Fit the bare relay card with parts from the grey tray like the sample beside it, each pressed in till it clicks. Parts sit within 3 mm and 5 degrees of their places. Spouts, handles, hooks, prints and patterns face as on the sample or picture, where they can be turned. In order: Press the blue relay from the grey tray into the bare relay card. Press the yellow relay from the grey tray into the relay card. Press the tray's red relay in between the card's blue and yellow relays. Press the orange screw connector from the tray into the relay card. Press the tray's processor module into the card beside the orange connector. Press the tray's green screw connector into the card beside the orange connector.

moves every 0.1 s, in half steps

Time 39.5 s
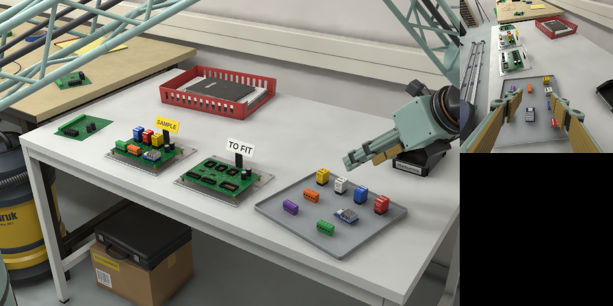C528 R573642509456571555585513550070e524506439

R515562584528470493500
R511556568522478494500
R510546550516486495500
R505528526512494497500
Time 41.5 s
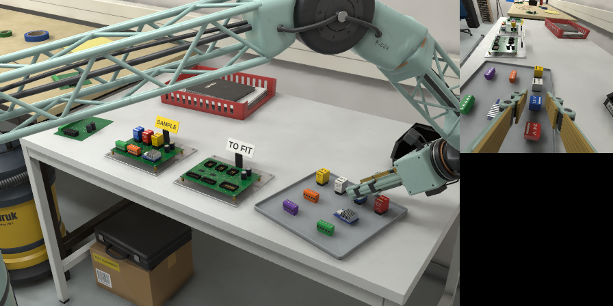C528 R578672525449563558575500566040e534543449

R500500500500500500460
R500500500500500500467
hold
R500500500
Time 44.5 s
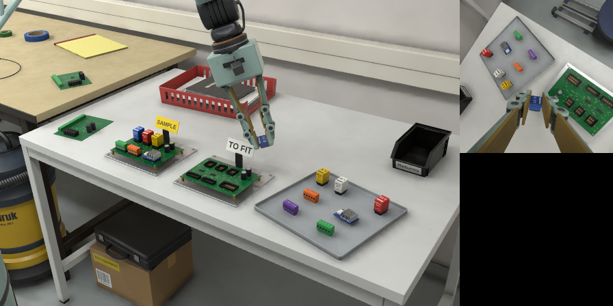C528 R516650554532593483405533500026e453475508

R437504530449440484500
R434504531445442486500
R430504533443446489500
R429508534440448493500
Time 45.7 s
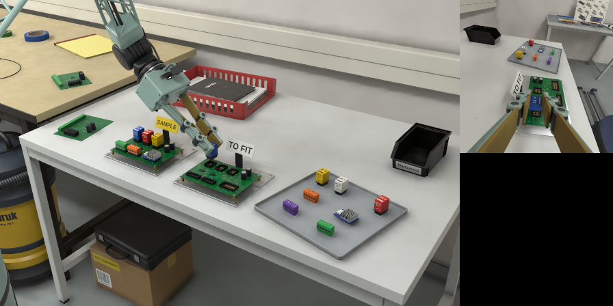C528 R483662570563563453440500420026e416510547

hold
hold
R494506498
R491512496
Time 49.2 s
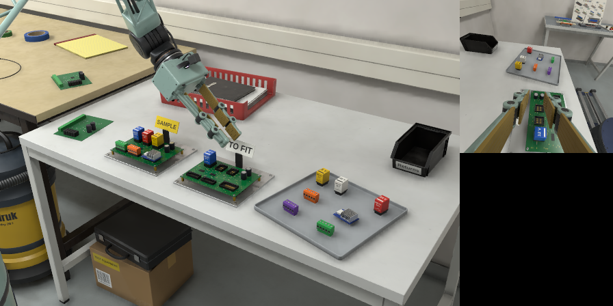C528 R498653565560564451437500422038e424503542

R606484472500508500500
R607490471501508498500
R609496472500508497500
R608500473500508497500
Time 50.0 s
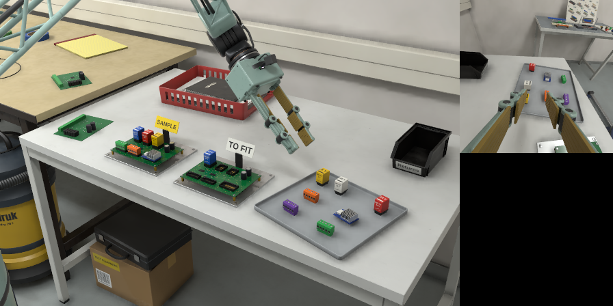C528 R543653552551564443426499432050e456511532

R591534476500502497500
R574544481501502496500
R546546489
R521542496
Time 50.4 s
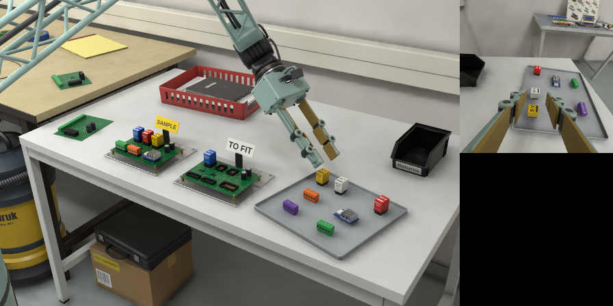C528 R556662548550564441424499435050e468522530

R506526499
R502512501501498498500
R499502502
hold
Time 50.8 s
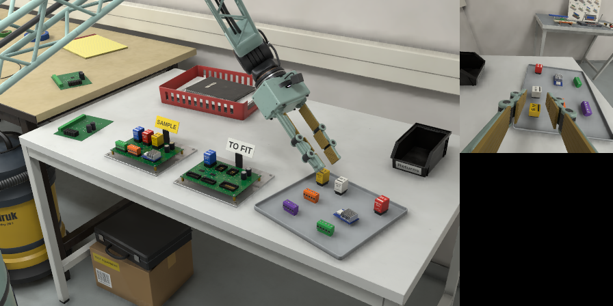C528 R557664548551564442425500434050e468524530

R498504499
R497520500
R498536503
R499540502
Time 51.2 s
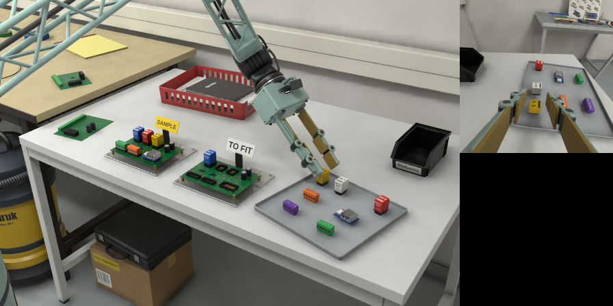C528 R556668548551564442425500434050e468527531

R500530500
R500516500
hold
R500500500
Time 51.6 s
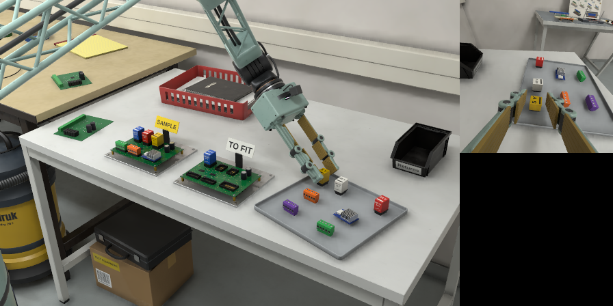C528 R556672549551563442425500434050e469531532

R500500500500498500460
R500500500500500500460
R500500500500500500460
R500500500500500500460
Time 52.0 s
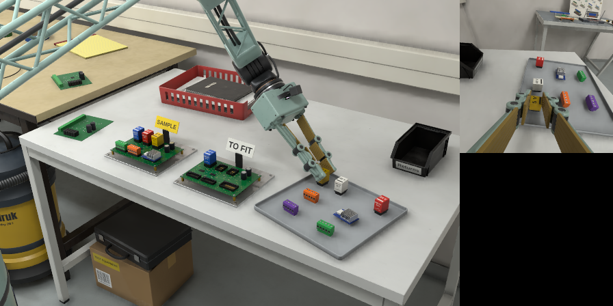C528 R556672549551563442425500434027e469530532

R498500499500500500472
hold
hold
hold
R500478500
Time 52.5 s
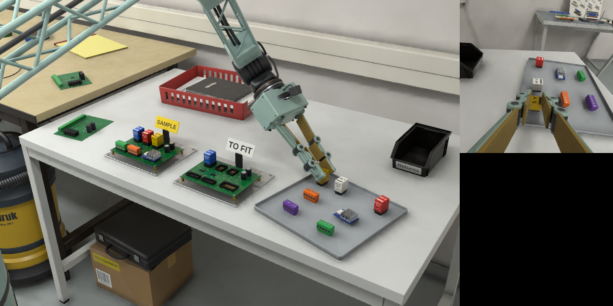C528 R556672549551564442425500434026e469530532

R492456501
R466438505502496501500
R440438510502494501500
R416450512499492502500
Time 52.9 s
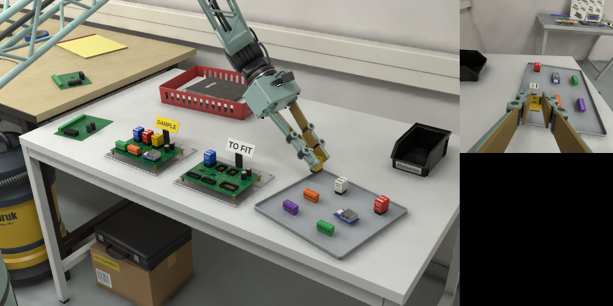C528 R550661549554564445428502431026e463517531

R404470515498492503500
R396486515496492502500
R395492516497490500500
R395500516499490502500
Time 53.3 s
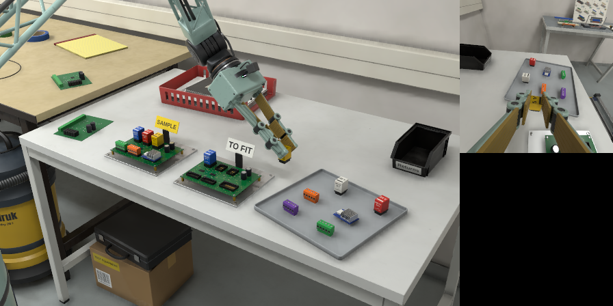C528 R529656553559564450434501425026e448507534

R394502515499490502500
R395506516498492503500
R401510515498494503500
R416516512498496503500
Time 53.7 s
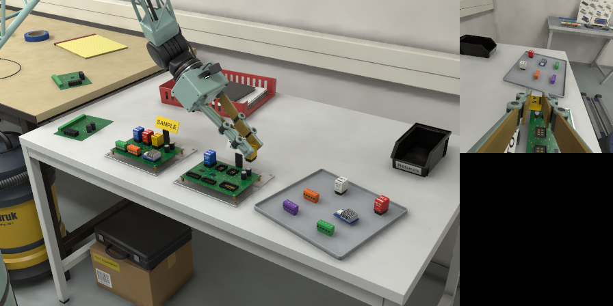C528 R507657556563563454441501420026e433502538

R437522507499498502500
R464530505
R483532502
R496522502
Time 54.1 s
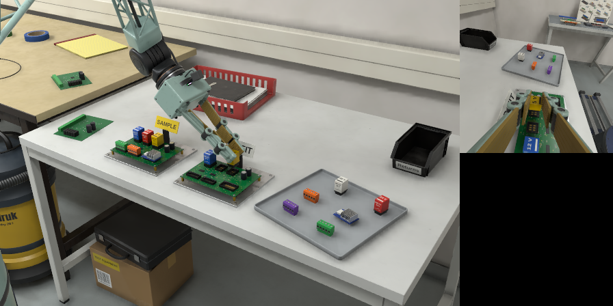C528 R498662558563563455442500419026e427506542

hold
hold
hold
R497506500
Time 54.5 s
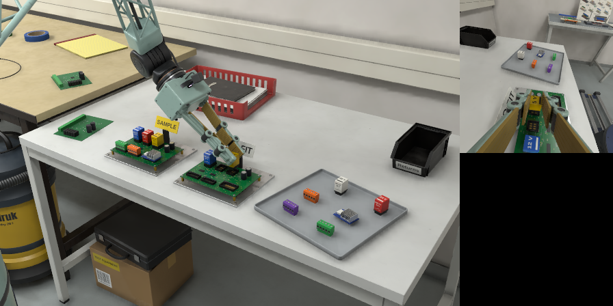C528 R498664558563563455441500419026e427506542

R497512500
R497514500
R500514500
R500518500502498501500
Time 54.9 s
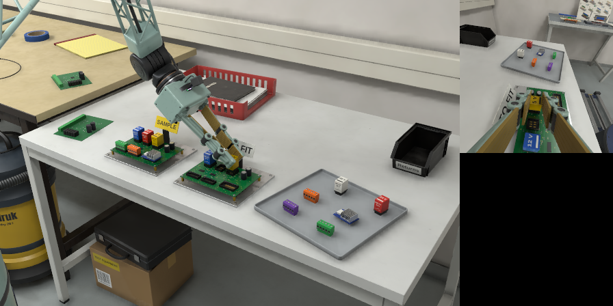C528 R497666558563563454441500419026e427509543

R501524498
R501530498
R501536498502500504500
R502532497
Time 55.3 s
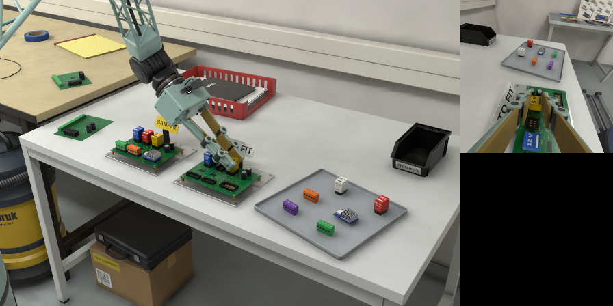C528 R497668558563563455442500419026e427510544

R502530497
hold
hold
R501514498500500503500
R500500500502500501500
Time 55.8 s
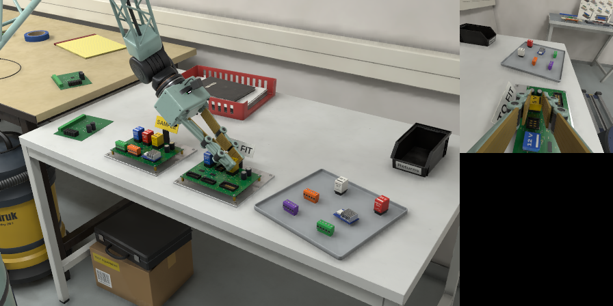C528 R497668558563563455442500419026e427510544

R500498500
hold
hold
R498498499500498500512
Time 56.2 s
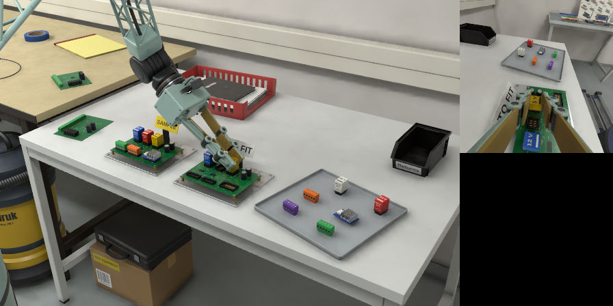C528 R497668558563563455442500419026e427509544

hold
hold
R499498502
hold
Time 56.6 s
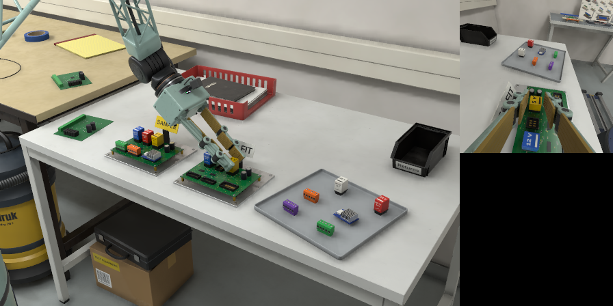C528 R497667558564563456442500418038e427509544

hold
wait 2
R504476498
R512454494500502500500
R544452478502504501500
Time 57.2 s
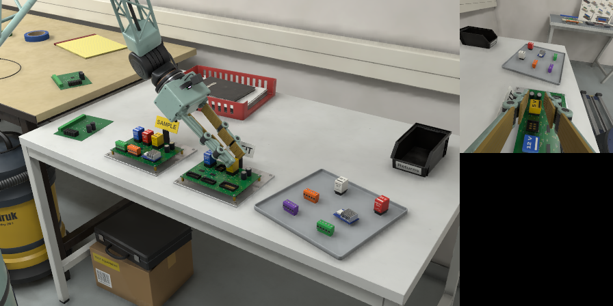C528 R498662557564563455442501418039e427505542

R580472463502506501500
R603488453499508502500
R605494451500508500511
R603498453500508500500
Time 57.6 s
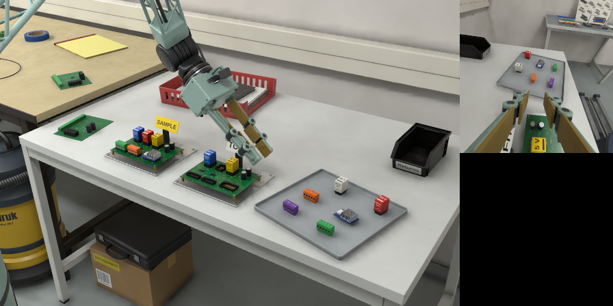C528 R517658548560564452438500422039e442502534

R605498451500510500500
R605500451498510499500
R605500451500510497500
R603500453500510497500
